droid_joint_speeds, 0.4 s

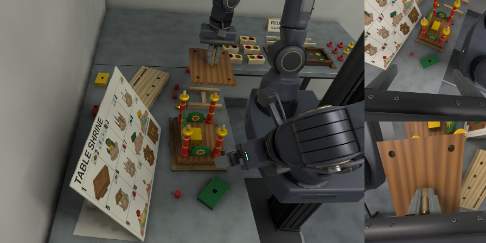R joints 5 0 21 119 -21 68 -63, 322 -197 1045, 0 -1 -100, 100 -4 0, 12. L joints -15 -12 -29 107 6 77 -88, 333 274 1125, 17 -50 -85, -95 -31 0, 110. Torso joints 515. Base. Camera 532 621 1587, -11 -69 -72, -99 6 10

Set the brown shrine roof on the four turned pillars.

[-0.45, 0.47, 0.32, -0.41, -0.08, 0.25, 0.71, 1.00, 0.00, 0.00, 0.00, 0.00, 0.00, 0.00, 0.00, 0.00, 0.000, 0.000, 0.000, 0.000]
